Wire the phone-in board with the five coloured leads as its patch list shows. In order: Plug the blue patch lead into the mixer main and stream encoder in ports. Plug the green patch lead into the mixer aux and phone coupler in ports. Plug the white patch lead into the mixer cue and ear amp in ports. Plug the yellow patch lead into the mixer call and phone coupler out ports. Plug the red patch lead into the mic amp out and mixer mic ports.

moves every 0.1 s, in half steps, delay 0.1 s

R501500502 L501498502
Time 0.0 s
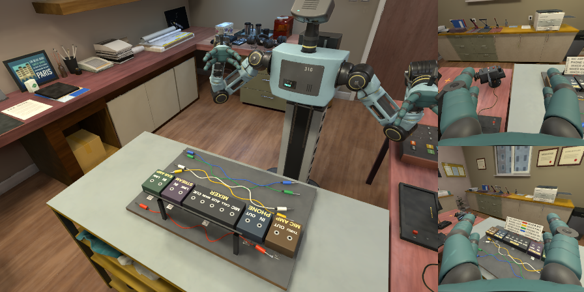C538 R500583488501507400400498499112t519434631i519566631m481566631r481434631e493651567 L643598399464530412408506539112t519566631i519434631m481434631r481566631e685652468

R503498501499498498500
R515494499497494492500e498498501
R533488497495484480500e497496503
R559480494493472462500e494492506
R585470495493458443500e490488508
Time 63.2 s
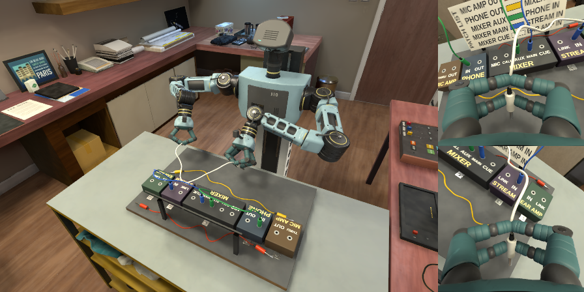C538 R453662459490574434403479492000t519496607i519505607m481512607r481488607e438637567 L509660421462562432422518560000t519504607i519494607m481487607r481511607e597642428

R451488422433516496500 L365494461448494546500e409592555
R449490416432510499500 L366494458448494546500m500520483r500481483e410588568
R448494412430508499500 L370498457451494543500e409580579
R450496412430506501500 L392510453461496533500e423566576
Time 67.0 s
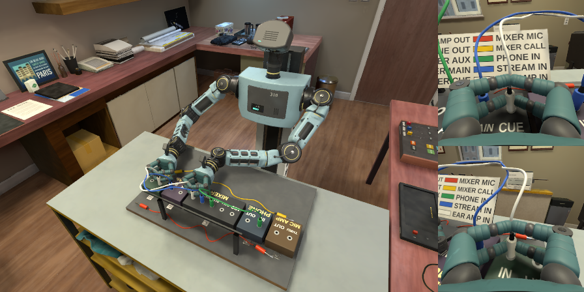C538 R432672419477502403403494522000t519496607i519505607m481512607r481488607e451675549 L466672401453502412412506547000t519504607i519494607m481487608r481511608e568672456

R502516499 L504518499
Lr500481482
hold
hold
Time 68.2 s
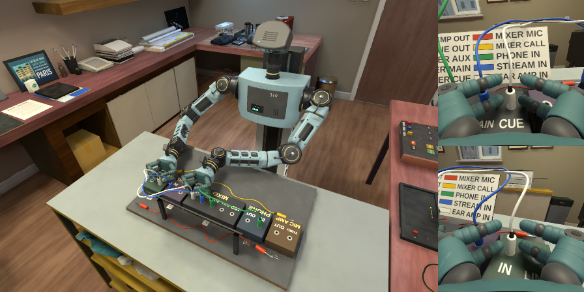C538 R432673420477502403403494522023t519480609i519519609m481519609r481481609e451676550 L467673401453503412412507547022t519520609i519481609m481481609r481519609e569673456

R513484542511508496500i500499500m500499500r500501500 L529486539499502498500i500501500r500499500
R517478560521512493500e464444549 L541482551502506495500
R523464577532520489500e452418551 L570476547506514481500m500501500e575528473
R527456588544524487500 L596474538511526466500e606522452
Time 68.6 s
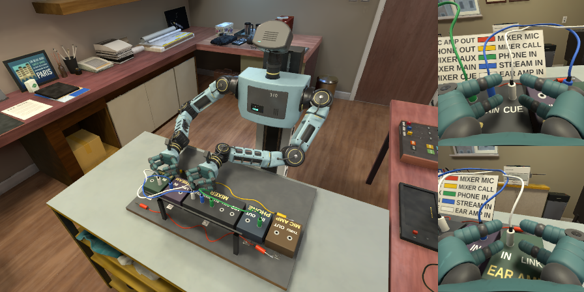C538 R434670427473509404404495527022t519481609i519519609m481519609r481481609e449672555 L471670408451504413413508549022t519519609i519481609m481480610r481519610e573676456

R528458586553514494500 L617472524513536453500e628506436
R527466577556498503500 L624472515514544444500e634486429
R523478564552476516500 L627472512515546442500e630464429
R518484551547458524500 L627472510517548439500
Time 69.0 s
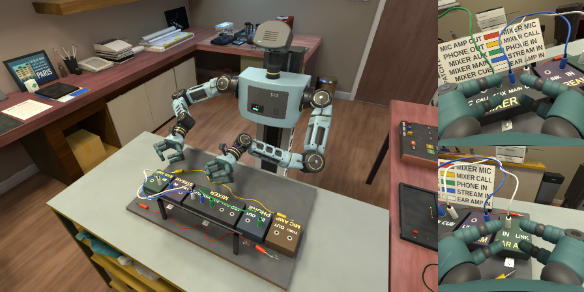C538 R437665439467531411406491532022t519481609i519519609m481519609r481481609e441656563 L486667412441521422425521562022t519519609i519481609m481481609r481519610e591679448

R515488541541446526500 L627472510517548439500
R515488535539442526500 L626474508518548438500
R514486533537440527500 L622478503518548438500
R515488531537440527500 L619486496518546438500
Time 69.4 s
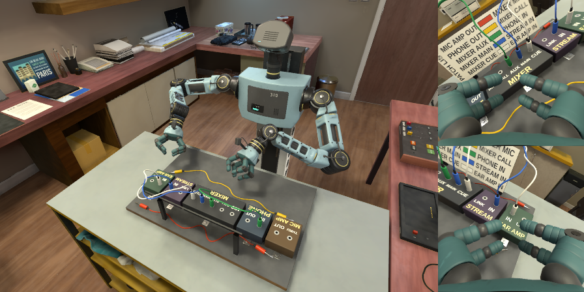C538 R440663447485551416404472500022t519481609i519519609m481519609r481481609e439642569 L508664414435551444457536583022t519519609i519481609m481481609r481519610e610670438

R515488531535440528500 L614496485518546438500
R516490528535440528500 L608504477518548438500
R516492526535438528500 L603514468518548438500
R515496524537438527500 L599520461520548438500
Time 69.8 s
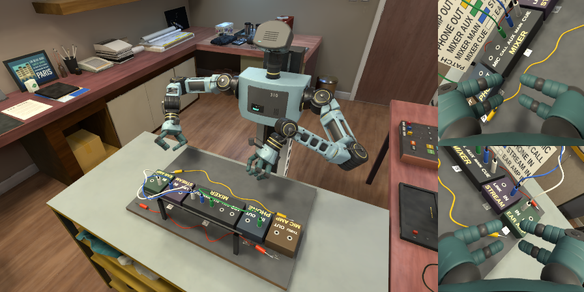C538 R443662452502566425415461464022t519481609i519519609m481519609r481481609e438639569 L526664412445576465492537593022t519519609i519481609m481481609r481519610e623660434

R511502519537438527500 L595526458520546438500
R509508514537440527500 L595528456519546440500
R505516509537440527500 L593528457519546440500
R504522505537440527500 L589528458518544443500e488456485
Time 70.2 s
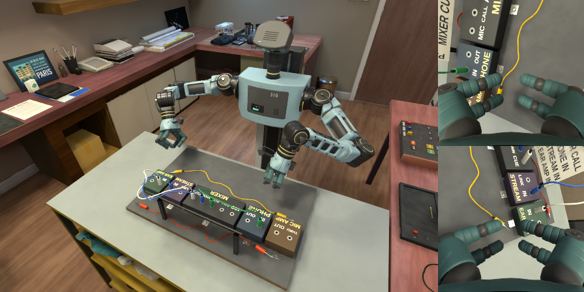C538 R444663455513581443439461431022t519481609i519519609m481519609r481481609e437643561 L541669406467593485526524593022t519519609i519481609m481481609r481519610e625653432

R503524501538440529500 L580526463517540447500e490448484
R502526499538442529500 L568522470514534455500e491450486
R504526499536442530500 L551514478510524467500e492462490
R504526499535442528500 L535510485505516477500e491474493
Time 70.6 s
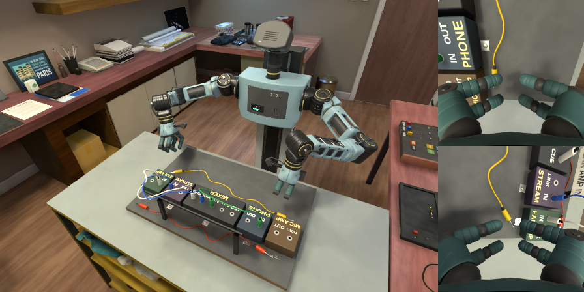C538 R444667456515593465471471409022t519481609i519519609m481519609r481481609e437645548 L554674400492600498550505586022t519519609i519481609m481481609r481519610e624646430

R504526501535442528500 L521504493e494486496
R504526501535444528500 Le497490497
R504524501532450525500e511484441
R504520501526458520500e509478452 L503500501
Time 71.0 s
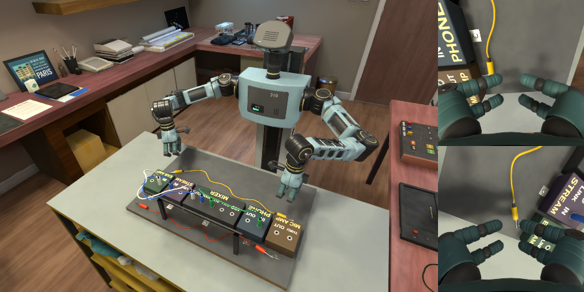C538 R445672456508599488506487401022t519481609i519519609m481519609r481481609e438645536 L557675399500600500555500584022t519519609i519481609m481481609r481519610e624643429

R503514501519470517500e505476471 L503500501500500500500
R501508502512480511500e503482480
R501504502506488506500e501486491
hold
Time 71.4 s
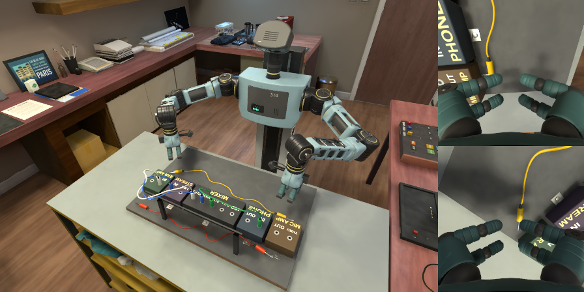C538 R445674456501600499523499403022t519481609i519519609m481519609r481481609e439642530 L557675399500600500555500584022t519519609i519481609m481481609r481519610e624642429

hold
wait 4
R499500503 L499498503
L499500503
hold
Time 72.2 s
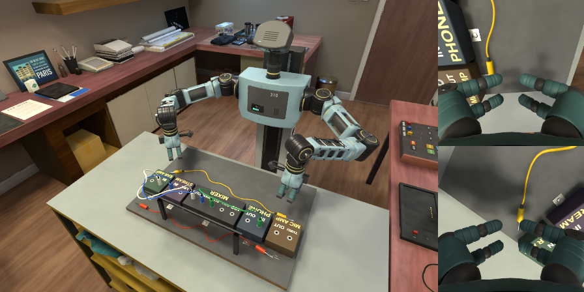C538 R445675456500600500525500403022t519481609i519519609m481519609r481481609e439641530 L557675399500600500555500584022t519519609i519481609m481481609r481519610e624642429

hold
hold
R503500503t500495500i500505500m500506500r500495500 L501498502t500505500i500495500m500495500r500505500
R505502502500502500500t500484508i500517509m500517509r500483509 L499498503t500516508i500483509m500483509r500517509
R508504504500506500500t500477519i500524521m500524521r500477521 Lt500523518i500471522m500471521r500528521e499490498
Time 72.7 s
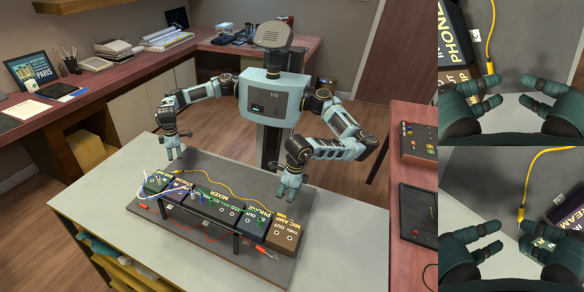C538 R445675456500600500525500403027t519478610i519521609m481522610r481478610e439641530 L557675399500600500555500584027t519522610i519479609m481478610r481522610e624642429

R510506503500510500500t500478519 L498500505t500535519i500464520m500464519r500536519
R512510504500512500500m500511511r500489511 L498500505t500530513i500470513m500470513r500530513
R515512505500514500500t500494505i500508505m500508505r500492505 L496500506r500518504
R517514505500516500500t500498501m500505502r500494502 L494498506500498500500t500509500i500490500m500490500r500510500
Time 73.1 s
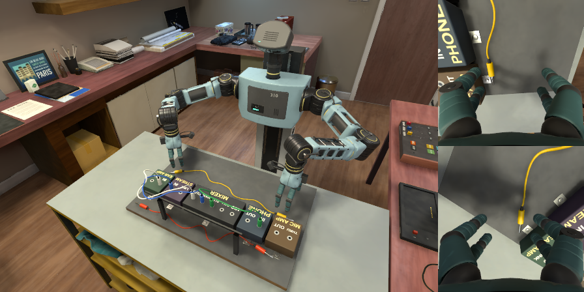C538 R446676457500600500521500402073t519454630i519543629m481543629r481458629e439641530 L556675399500600500555500584096t519557631i519444631m481444631r481556631e624641429

R517514505500518500500 L494498506m500495499
R517516507500518500500 L494498506e495490498
R519516506500518500500 L494500506e492486496
R519516506500518500500 L494500506i500499500r500501500e499484498
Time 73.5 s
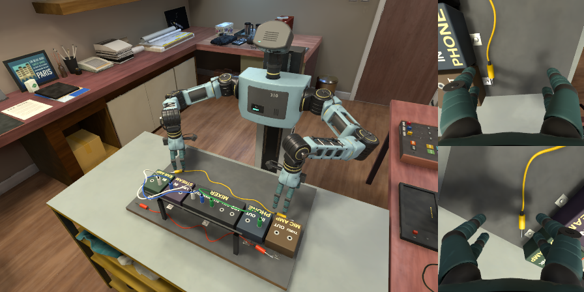C538 R449679457500600500510500401080t519452631i519548631m481548631r481452631e439643531 L555675400500600500554500584112t519566631i519435631m481434631r481565631e623641429

R517518505500518500500 L494500506500498500500e495488498
R515526505500516500500 L494498506e495490498
R510534505 L494498506
R506540506500506500500 L492500507
